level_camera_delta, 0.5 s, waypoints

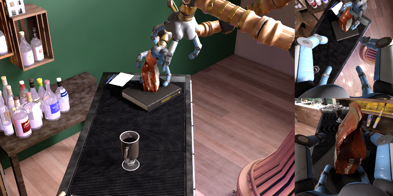R 17 905 1641, -24 39 -89, -61 65 46, 154, tips 0 -85 179, 87 0 178, 0 88 178, -85 0 179. L 102 648 1400, -19 90 40, 34 -32 88, 140, tips 0 80 179, 80 0 179, 0 -80 179, -80 0 179. Camera 1023, 0 54 84, 100 1 0

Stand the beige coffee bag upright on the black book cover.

R517466563502500499496t500500500i499500500m500496501r500500500 L500500500500500500500t500500500i500500500m500500500r500500500
